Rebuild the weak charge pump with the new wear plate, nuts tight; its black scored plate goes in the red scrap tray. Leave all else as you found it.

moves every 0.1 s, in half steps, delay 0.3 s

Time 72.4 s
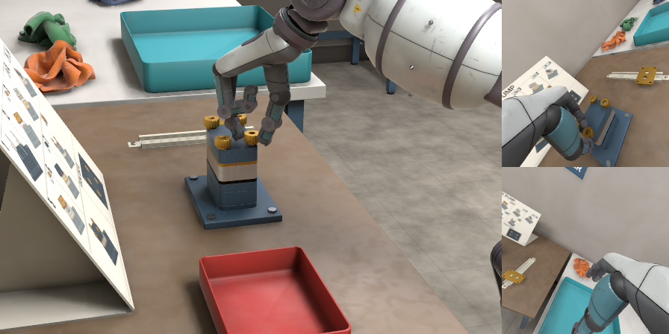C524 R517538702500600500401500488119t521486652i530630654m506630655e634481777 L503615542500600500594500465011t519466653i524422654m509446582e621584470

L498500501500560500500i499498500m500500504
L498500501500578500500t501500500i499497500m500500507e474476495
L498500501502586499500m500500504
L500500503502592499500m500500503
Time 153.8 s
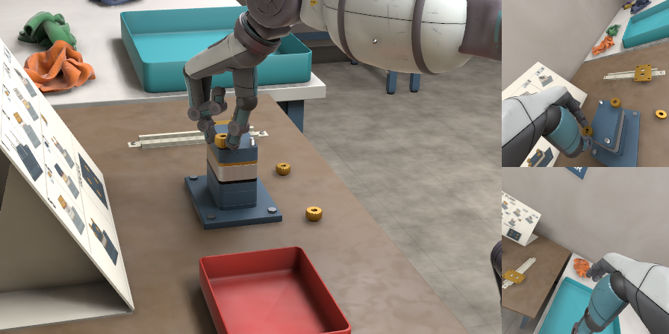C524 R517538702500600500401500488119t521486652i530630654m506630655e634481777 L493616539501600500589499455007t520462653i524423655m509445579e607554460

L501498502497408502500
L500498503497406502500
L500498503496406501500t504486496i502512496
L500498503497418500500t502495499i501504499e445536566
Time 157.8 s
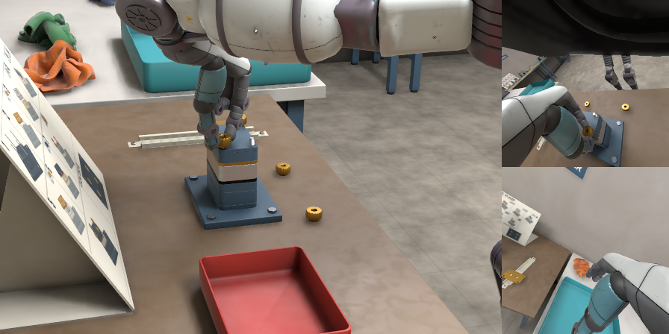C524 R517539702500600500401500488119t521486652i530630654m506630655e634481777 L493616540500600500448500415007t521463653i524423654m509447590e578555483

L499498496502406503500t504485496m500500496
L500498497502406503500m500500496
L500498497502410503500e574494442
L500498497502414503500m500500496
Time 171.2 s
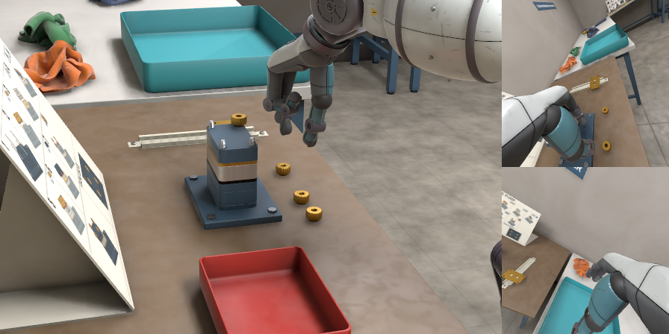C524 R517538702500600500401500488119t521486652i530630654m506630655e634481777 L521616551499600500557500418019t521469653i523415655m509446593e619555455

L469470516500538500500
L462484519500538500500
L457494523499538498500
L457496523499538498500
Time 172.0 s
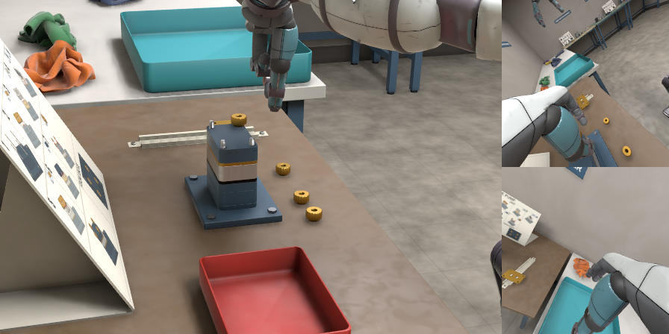C524 R517538702500600500401500488119t521486652i530630654m506630655e634481777 L511605557499600500509500400019t521469653i523415655m509446593e600556465

L466512519500538500500
L474518515500538500500
L485522507497536500500
L494522502497536500500
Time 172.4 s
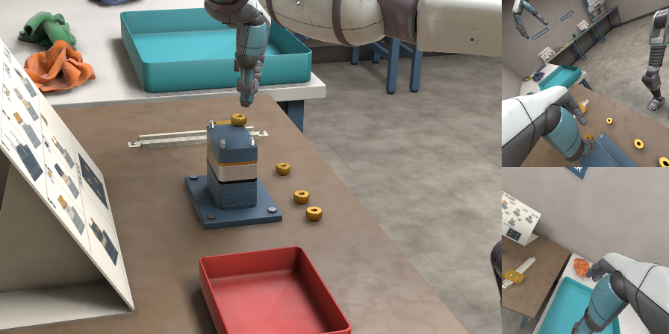C524 R517538702500600500401500488119t521486652i530630654m506630655e634481777 L502606561500600501481501402019t521469653i523415655m509446593e586557476

L500518500498536501500
L500512500500532500500
L500506500497522500500
L500502500497510500500
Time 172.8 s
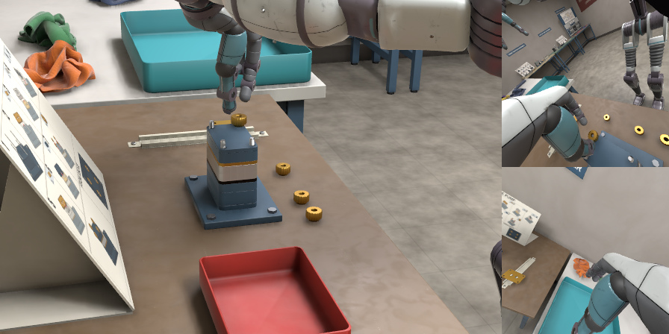C524 R517538702500600500401500488119t521486652i530630654m506630655e634481777 L498610563500600501453501412019t521469653i523415655m509446593e577558487

hold
L500500500
L500500500500500500500
hold
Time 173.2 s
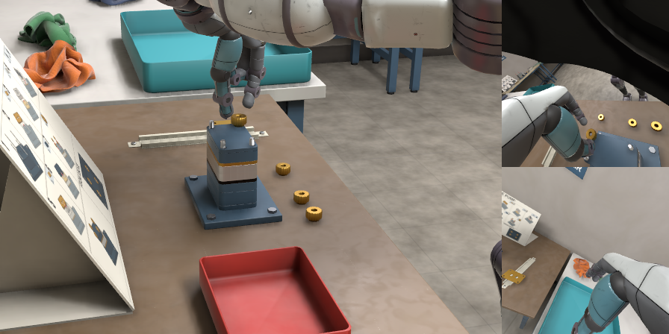C524 R517539702500600500401500488119t521486652i530630654m506630655e634481777 L498611563500600500441500419019t521469653i523415655m509446593e575557489

hold
L501508502
L502516503t500498500i500501500
L503520500t500495500i500504500
L500516500
L499512498t500496500i501505500
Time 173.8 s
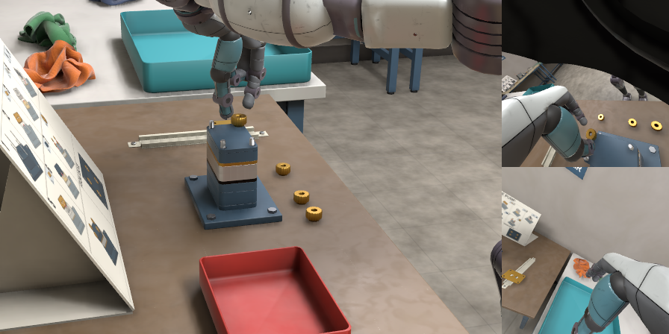C524 R517538702500600500401500488119t521486652i530630654m506630655e634481778 L499613563500600500441500419018t521469653i523415655m509446593e575558490

L500508500t500496500i501505500
Lt500501500
L501502502500498500500i500504500
L500502500500482500500t500496499i500502499e511498484
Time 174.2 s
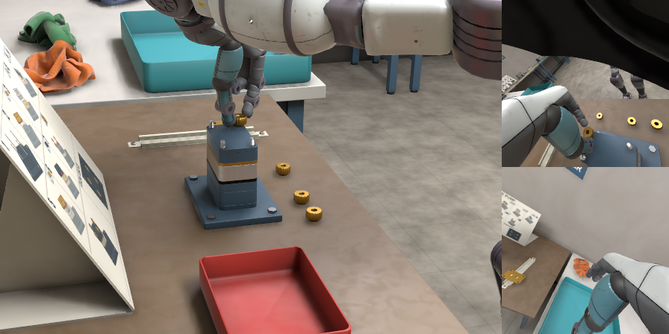C524 R517538702500600500401500488119t521486652i530630654m506630655e634481777 L499615563500600500441500419011t521465653i523420655m509446593e575559490

L499500498500462500500t501489498i501507498m500500497
L499500496500436500500t502482495i502512496m500501496
L500500497501416502500t502483495i502514495m500501496
L500498497501406502500i502514496m500500496e573508431
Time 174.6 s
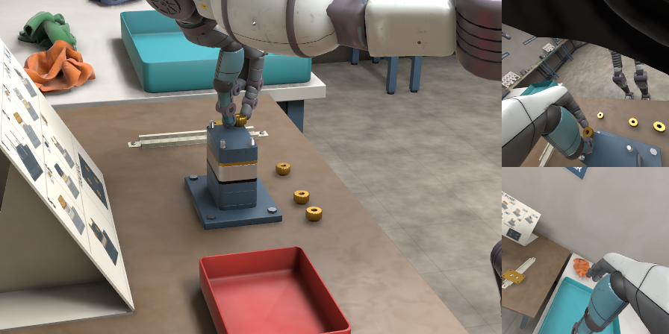C524 R517539702500600500401500488119t521486652i530630654m506630655e634481778 L499616563500600500448500415010t521465653i524423655m509445593e576559489

L502498496501406502500t503484496m500500496
L500498497502408503500t504484496m500500496
L502500499502410503500m500500496
L502500499502414503500e554510466
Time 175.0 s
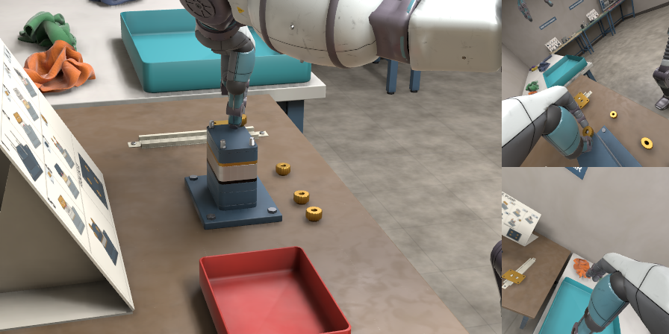C524 R517538702500600500401500488119t521486652i530630654m506630655e634481778 L498616563501600498512498401007t520462653i524423654m509446587e590561475

L503500498502418503500m500500496
L502500499502422503500
L502500499500422503500
L503500500500420503500m500499498
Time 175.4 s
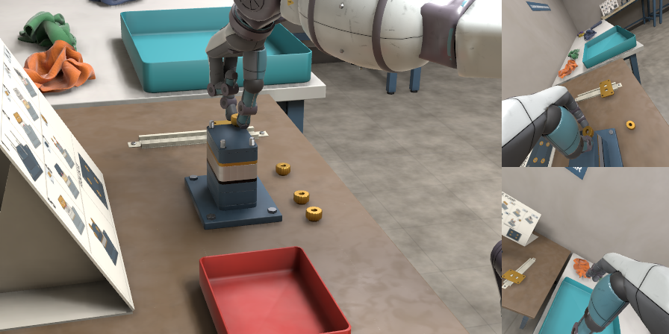C524 R517538702500600500401500488119t521486652i530630654m506630655e634481778 L498616562501600500567499426007t520462653i524423654m509446582e600562468

L503500500500414503500
L503500500498408501500
L503500500498404501500
L501500502498404501500e457548566
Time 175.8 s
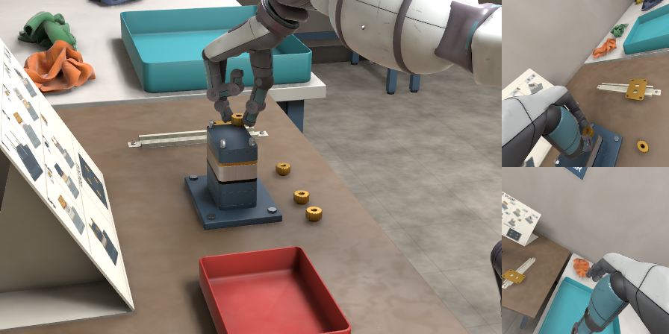C524 R517538702500600500401500488119t521486652i530630654m506630655e634481778 L499616562500600501594500466007t520462653i524423655m509445579e603566468

L501500502497404500500
L501500502497408500500t503488497i501511497
L501500502496420501500t501496499i500504499e453536580
L501500502494440499500t500499500i500499500
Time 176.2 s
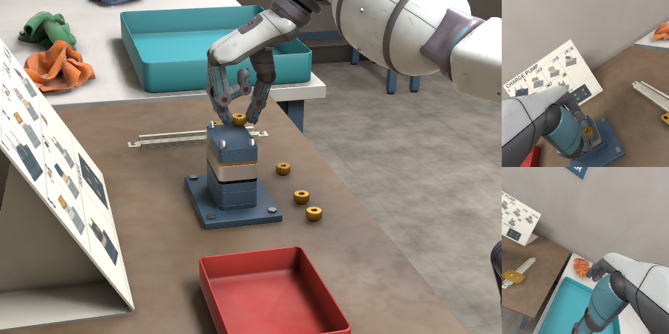C524 R517538702500600500401500488119t521486652i530630654m506630655e634481777 L499616562500600502595499532007t520462653i524423655m509445579e599577478

L500500503496466498500t501500500i500499500
Lt501500500i500499500
L500500500t501501500i500499500
Lt501502500i500497500
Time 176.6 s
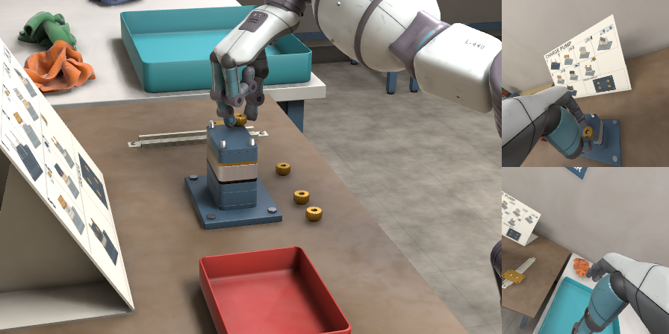C524 R517538702500600500401500488119t521486652i530630654m506630655e634481777 L500616562499600501568500573010t519464653i523422655m509445579e591584492

Lt501503500i500496500
Li500498500
L500500500500502500500i499499500m500501504
L499500498500522500500m500500507
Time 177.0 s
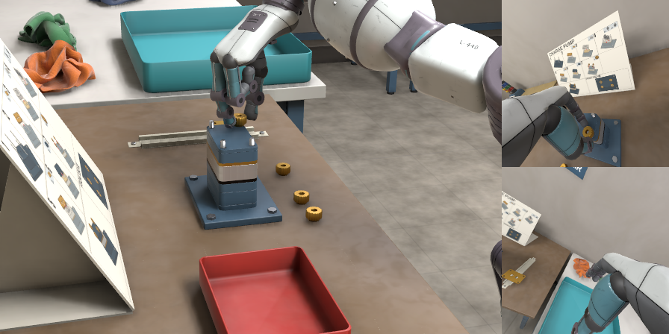C524 R517538702500600500401500488119t521486652i530630654m506630655e634481777 L500616562500600500566500575013t520465653i523420655m509445579e589585495

L499500498500548500500i500499500m500500507
L498500497500574500500t501500500i500499500m500503505e538460425
L498500497500590500500m500502505
L496498495503598500500m500501504
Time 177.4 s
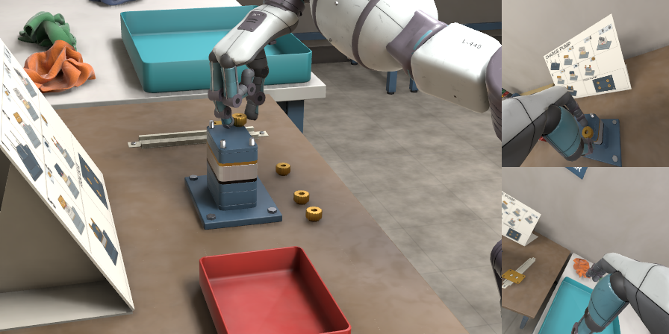C524 R517539702500600500401500488119t521486652i530630654m506630655e634481778 L499616562500600500573500568015t521467653i523418655m509445584e590584493

L499500498503600500500e548446422
L497498500503598500500m500499502
L497498500504594499500
L497498500504588499500m500499502
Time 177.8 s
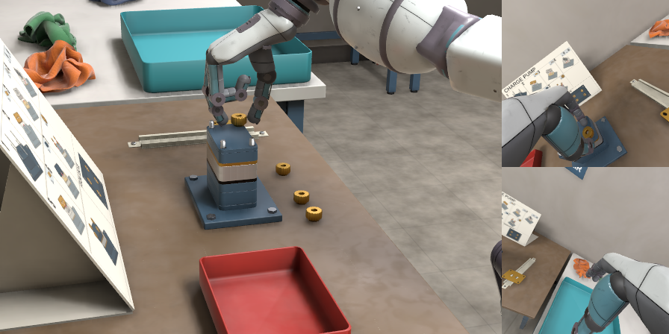C524 R517538702500600500401500488119t521486652i530630654m506630655e634481778 L499616562500600498600500502014t521467653i523417655m509447590e600573475

L497500500506582501500
L498498501504578499500e486456485
L498498501504578499500
L497498502503578498500
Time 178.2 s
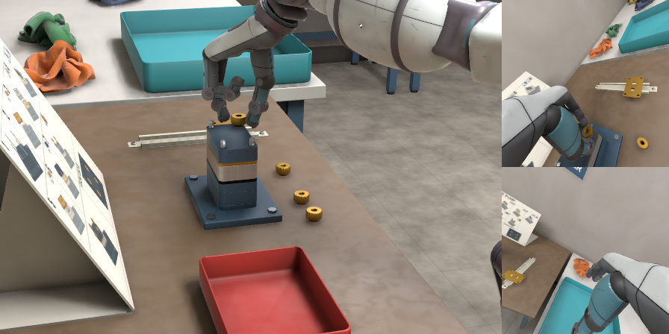C524 R517538702500600500401500488119t521486652i530630654m506630655e634481778 L499616562500600498582499443015t521467653i523417655m509446592e602564468

L498500501503580498500
L498498504502584499500
L500498503500588497500t500497500i500503500
L501500504500594497500t500495500i500505500e428494561
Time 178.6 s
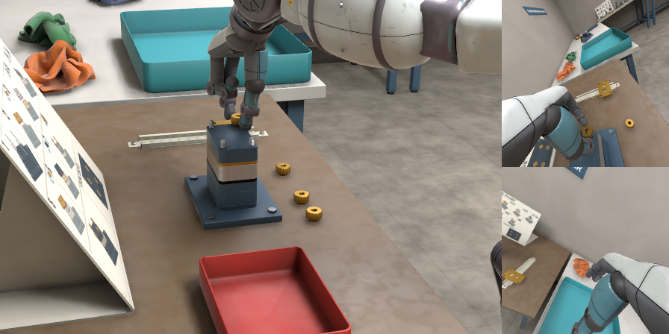C524 R517538702500600500401500488119t521486652i530630654m506630655e634481777 L499616563499600499539500408015t521467653i523417655m509446593e596559470

L501500504500592497500
L500498503500580497500t500499500i501505500
L500498503498558497500t500501500i501505500
L500498503498530497500t500499500i500501500
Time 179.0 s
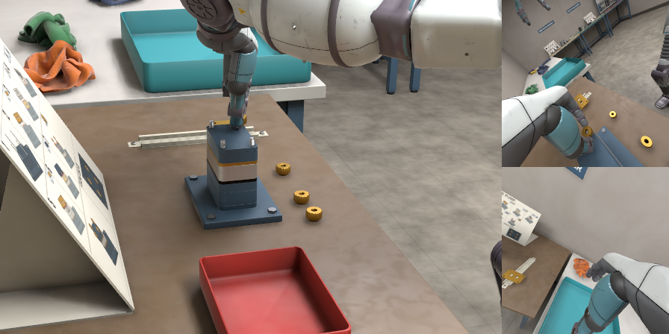C524 R517538702500600500401500488119t521486652i530630654m506630655e634481777 L499616563499600501476500403010t522464653i523421655m509446593e583559480

L501500502499504498500t500493498i500505498m500499499
L502502499499478498500t501486496i502511496m500500496
L500500497500456500500t502481495i503515495e531502465
L500500497500432500500m500500496
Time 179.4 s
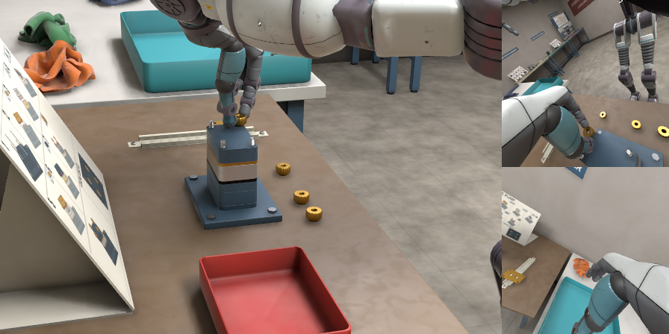C524 R517539702500600500401500488119t521486652i530630654m506630655e634481777 L499616563500600501452501412010t522465654i523422655m509446593e577558487

L500500497500416500500m500500496
L500498497501410502500t504484496m500500496
L502498496501410502500m500500496e566494441
L502500496502414503500
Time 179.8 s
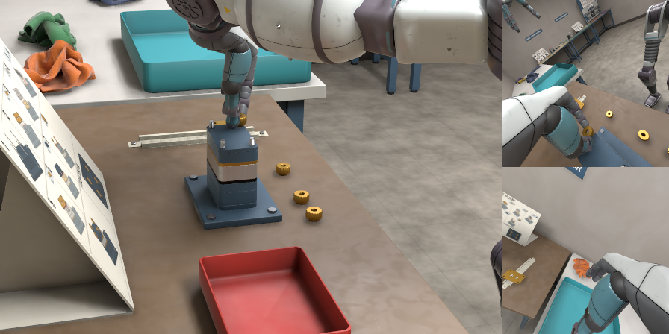C524 R517539702500600500401500488119t521486652i530630654m506630655e634481778 L498616563501600499494499400007t520462653i525424654m509446587e586559478

L500500497502418503500m500500496e551506465
L502500499502422503500
L502500499500424503500t504484496m500499497
L502500499500424503500
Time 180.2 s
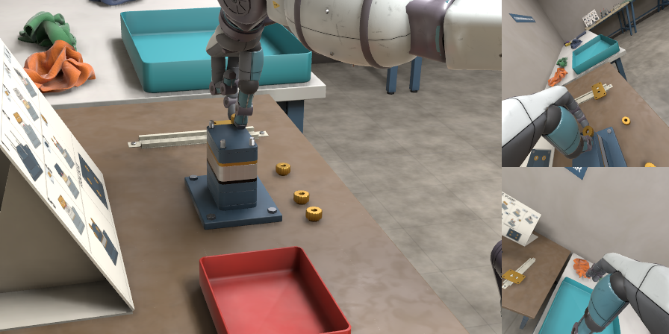C524 R517538702500600500401500488119t521486652i530630654m506630655e634481778 L498616562501600500553499415007t520462653i525424654m509446582e597559469

L502500499500422503500
L502500499500418503500
L502500499500414503500
L502500499500410503500t505484495m500499499
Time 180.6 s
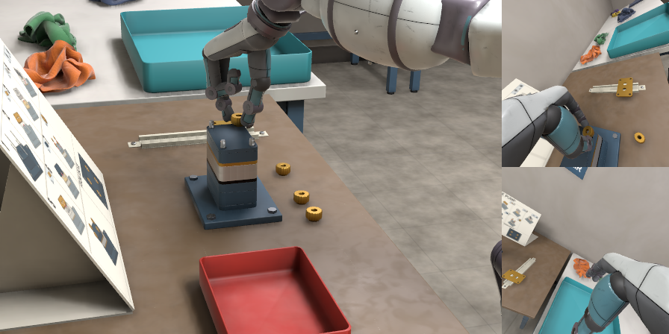C524 R517538702500600500401500488119t521486652i530630654m506630655e634481778 L498616562501600500586499448007t520462653i525424654m509445580e601561467

L502500499498408501500e466546554
L501500502497408500500
L501500502497408500500
L501500502496414501500t502490498i500509498e449542580
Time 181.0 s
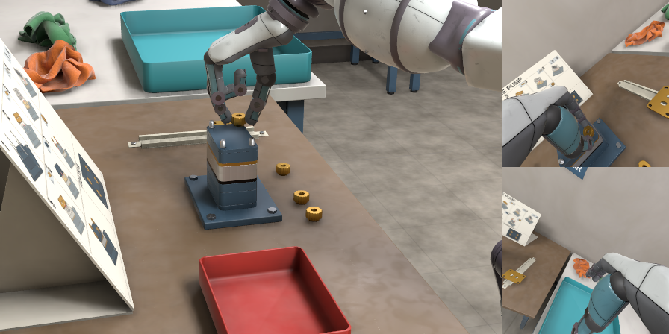C524 R517538702500600500401500488119t521486652i530630654m506630655e634481778 L499616561500600502600500507008t521462653i525424654m509444579e601570472

L500500503496428501500t500498500i500501500
L498500501494450499500t500500499i500499500
L500500500497474500500t501500500
Li500499500
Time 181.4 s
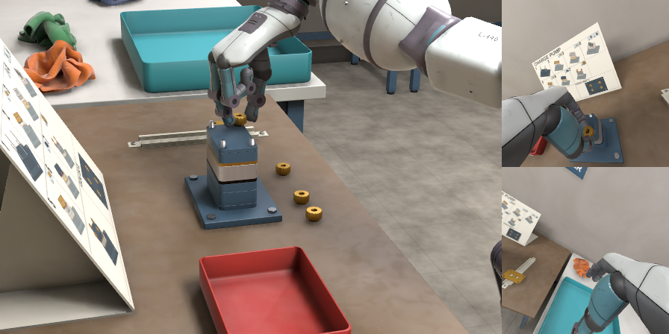C524 R517538702500600500401500488119t521486652i530630654m506630655e634481777 L500616562499600501574499567009t521464653i524424655m509444579e590581489

Lt501500500i500499500
Lt501502500i500496500
Li500497500
Lt502502500
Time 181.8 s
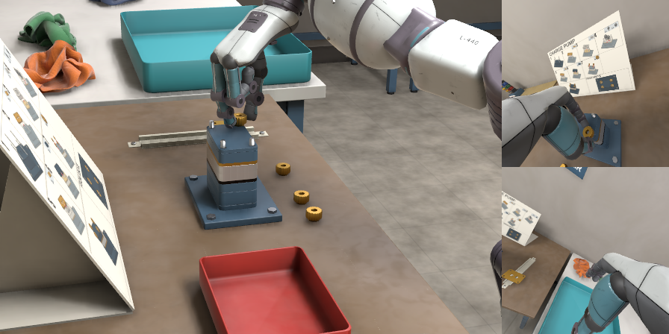C524 R517538702500600500401500488119t521486652i530630654m506630655e634481777 L500616562499600501566500575012t521465653i524422655m509444579e589583493

L498500501499508498500t501501500
L498500501499530498500i500499500m500501505e512482470
L499500498500556500500t499500500i499498500m500500507
L498500497500580500500m500500507
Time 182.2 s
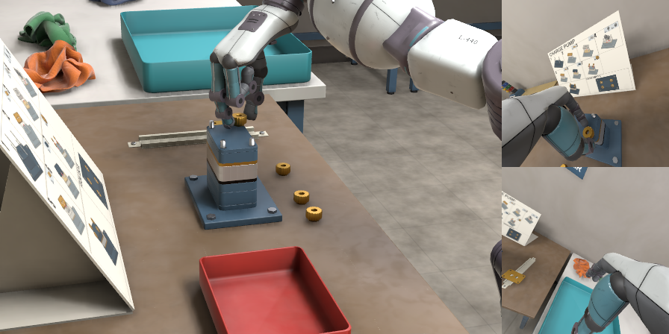C524 R517539702500600500401500488119t521486652i530630654m506630655e634481777 L499616562500600500566500575015t522467653i524419655m509444579e588583493

L499500498503594500500m499500507e551452415
L497498500503600500500m500502505
L497498500503600500500m500501505
L498500501504596499500
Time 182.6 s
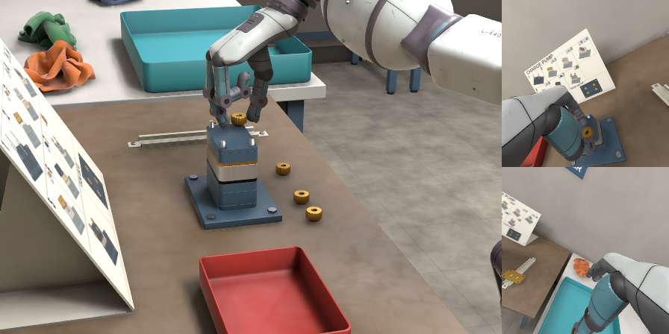C524 R517539702500600500401500488119t521486652i530630654m506630655e634481778 L499616562500600498592500540016t522468653i523417655m509444586e593578484

L498498501504592499500e521448456
L498498501504586499500m500500501
L497498500504580499500
L498502501506578498500e484462492
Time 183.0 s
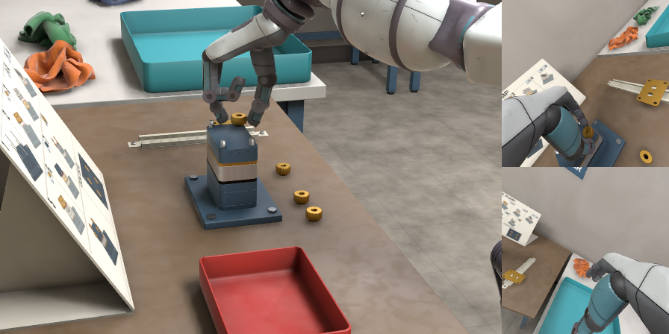C524 R517538702500600500401500488119t521486652i530630654m506630655e634481778 L499616562500600498596499472016t522468653i523417655m509446592e600567470

L498500501504576499500
L498498501503574498500
L500500503503578498500
L498500504502584499500
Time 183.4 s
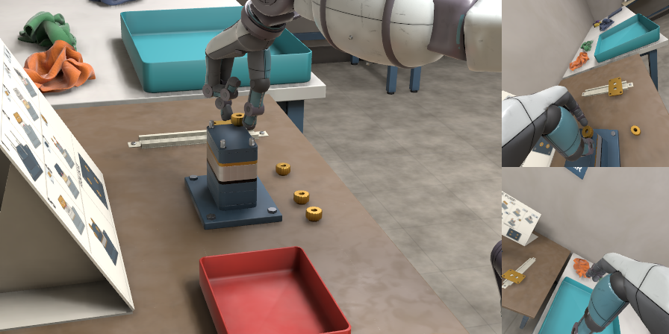C524 R517538702500600500401500488119t521486652i530630654m506630655e634481777 L498616562499600499560500420016t522468653i523417655m509446593e598557467

L499500506500590497500t500496500i500503500
L502498506500596497500t500494500i500505500e428496564
L501498504500590497500
L501500504499576498500t500495500i501505500
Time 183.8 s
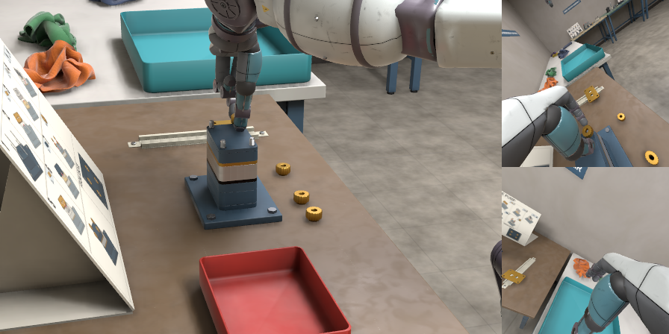C524 R517538702500600500401500488119t521486652i530630654m506630655e634481777 L498616563499600500514500401016t522468653i523417655m509446593e592558472

L501500504498552497500t500495499i501504499
L501500502498526497500t501485496i502514496m500500497
L501500502498498497500t502474491i503523492m500501496
L502500499499474498500t502472490i504525490m500500496
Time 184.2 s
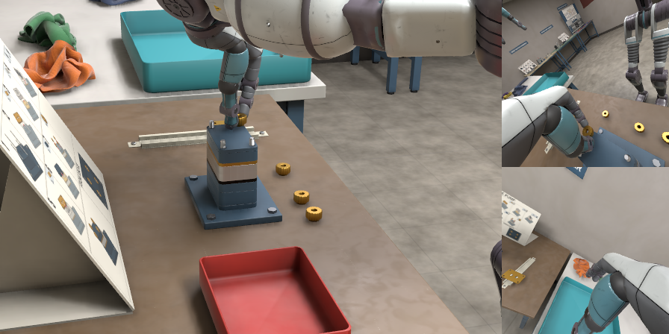C524 R517539702500600500401500488119t521486652i530630654m506630655e634481777 L498616563499600501454500411009t522464654i524422655m509446593e578557485

L502498499500450500500t503471490i505526490m500500496e535500460
L502498499500428500500m500500496
L500498497501414502500t505472490m500500496
L500498497501410502500t507472490m500500496
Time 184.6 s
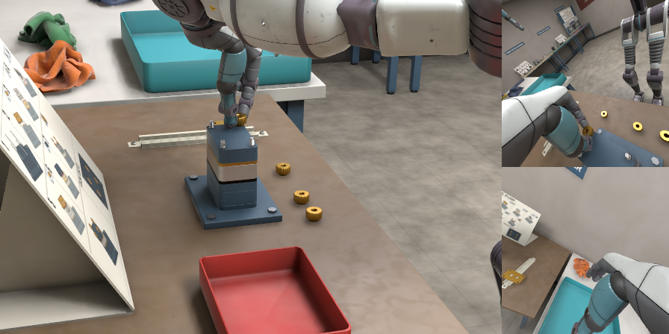C524 R517539702500600500401500488119t521486652i530630654m506630655e634481778 L498616563500600500468500405006t520461653i524424654m509446588e580557483

L500498497502412503500e561492445
L500498497502416503500t508472490m500500496
L502498499502418503500e547502466
L502498499501422502500
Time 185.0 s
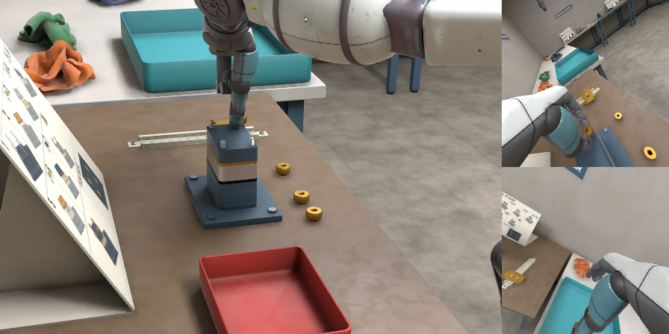C524 R517538702500600500401500488119t521486652i530630654m506630655e634481778 L498616563501600499521499402006t518461653i526424655m509446583e590558474

L502500499501424502500t508472490m500498498
L502498499500422503500
L502498499500420503500
L501500502500418503500
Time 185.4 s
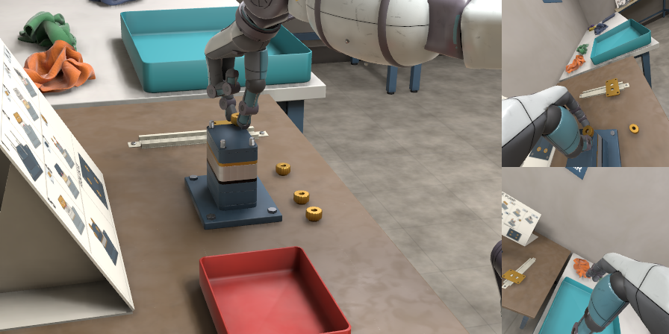C524 R517538702500600500401500488119t521486652i530630654m506630655e634481778 L498616562501600500570499429006t519461653i526424655m509446580e599557467

L501500502500414503500
L501500502498410501500
L501500502498408501500
L500500503498408501500t508471490e452544568
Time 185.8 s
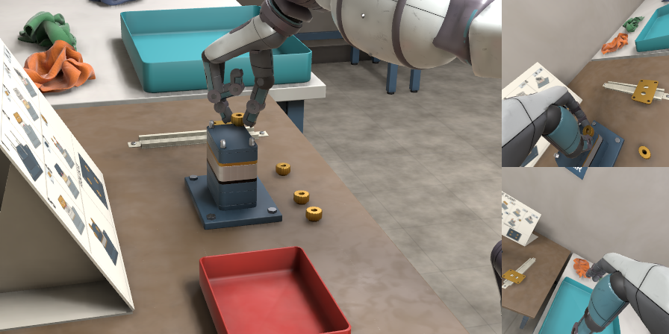C524 R517538702500600500401500488119t521486652i530630654m506630655e634481778 L499616561500600501599500486007t521461653i526424655m509444578e601565469

L500500503497408500500
L500500503497416500500t504485496i500513496
L500500503497432500500t500499500i500499500
L498500501494454499500t500500499
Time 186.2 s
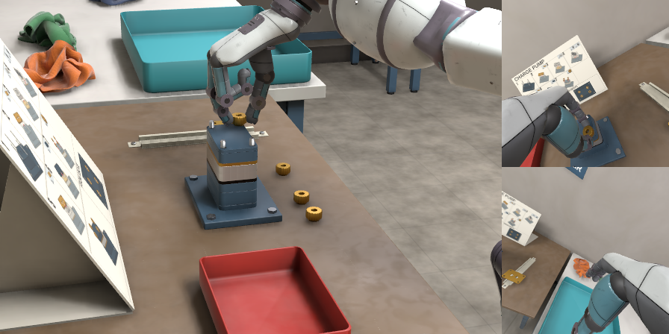C524 R517538702500600500401500488119t521486652i530630654m506630655e634481777 L500616561500600502588499548007t521462653i526424655m509444578e593575481

L498500501496478498500t501500500i501499500e480504526
hold
Lt501500500i500499500
Lt502503499i500495500m500500501
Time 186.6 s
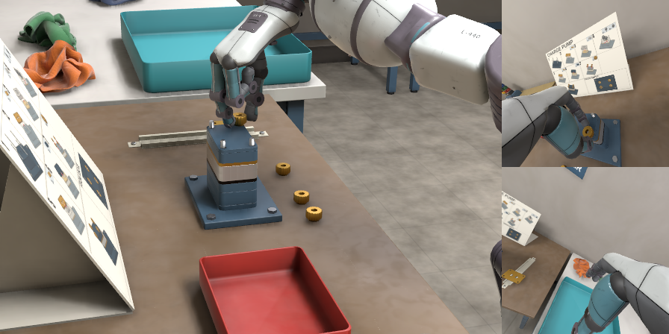C524 R517539702500600500401500488119t521486652i530630654m506630655e634481777 L500616562500600501566500575011t519464653i526422655m509444578e588580492

Lt502504499i498495500m500501506
Li497496500m500500507
L498500501500512500500t500501500m500500507
L499500498500536500500t500499500m500500507
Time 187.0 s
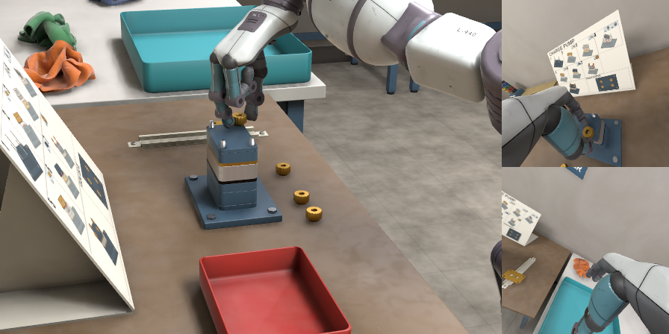C524 R517538702500600500401500488119t521486652i530630654m506630655e634481777 L499616562500600500566500575014t521467653i526419655m509444579e587580492

L499500498500564500500m500501506e533468439
L499500498500586500500m500500503
L499498498501600502500i499500500m500500502e555448414
L499500498503604500500
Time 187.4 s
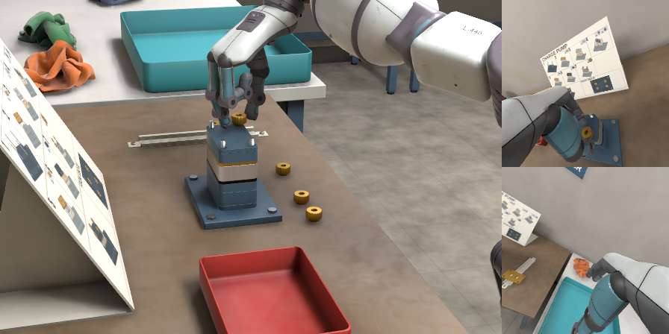C524 R517539702500600500401500488119t521486652i530630654m506630655e634481778 L499616562501600499582500557016t521468653i523417655m509445590e590576486

L497498500504602499500
L497500500504596499500m499501501e531450448
L497498500506588501500
L497498500506580501500
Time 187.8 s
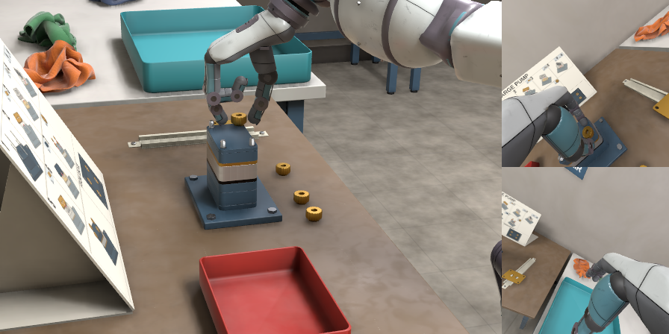C524 R517538702500600500401500488119t521486652i530630654m506630655e634481778 L499616562501600498599499490016t522468653i523417655m509445592e599566471

L498498501504576499500e491456485
L498498501504574499500
L498498501503574498500
L500500503502574499500
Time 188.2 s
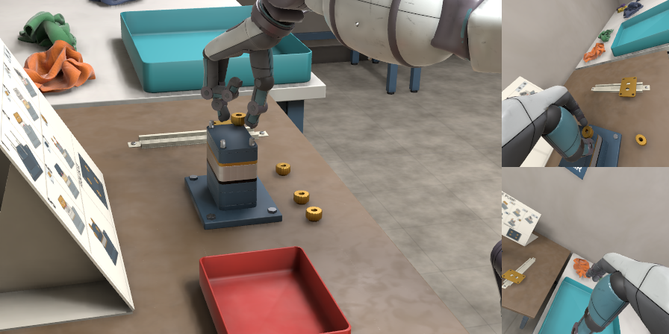C524 R517538702500600500401500488119t521486652i530630654m506630655e634481777 L499616562500600499577499436016t521468653i523417655m508446593e600557466

L497498502502578499500
L500500503500584497500
L501500504500590497500t500499500i500502500e438502553
L501500504500596497500t500496500i501505500
